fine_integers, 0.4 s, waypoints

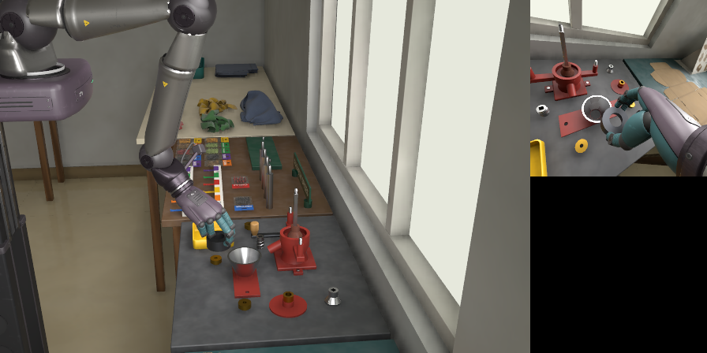R 433 -44 120, 20 20 -96, 70 -71 0, 51, tips 15 14 124, 24 80 125, 7 81 125, -10 43 56, -22 42 51. Base. Camera 423 -1215 751, 10 92 -38, 99 -10 0
43267,-4389,12027,-27770,-11438,-4026,5142,1498,1425,12437,2378,8045,12514,660,8089,12505,-988,4323,5581,-2175,4163,5092,0,0,0

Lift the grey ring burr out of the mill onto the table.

40316,-5347,4976,-27778,-11439,-4024,3668,1797,3126,12137,2281,7129,12428,655,7303,12365,-1000,4350,5561,-2105,4084,5167,-14,6,-2
